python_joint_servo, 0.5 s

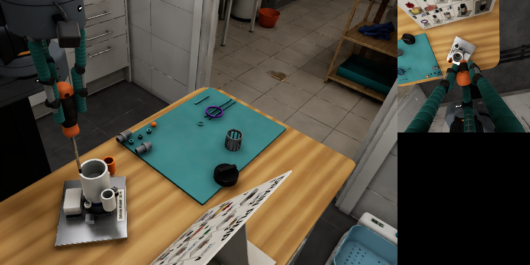R joints -20 28 -7 110 -28 91 114, 444 17 330, 1 -1 -100, 52 -86 2, 31. Torso joints 777. Base. Camera 880 -180 672, -47 60 -65, 74 67 8
arm.servo_j([-0.355, 0.497, -0.120, 1.921, -0.481, 1.581, 1.993])
arm.gripper.move(0.031)
torso.move(0.777)
base.move(0.000, 0.000, 0.000)

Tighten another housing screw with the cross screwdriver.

arm.servo_j([-0.229, 0.277, -0.175, 1.948, -0.492, 1.625, 1.183])
arm.gripper.move(0.018)
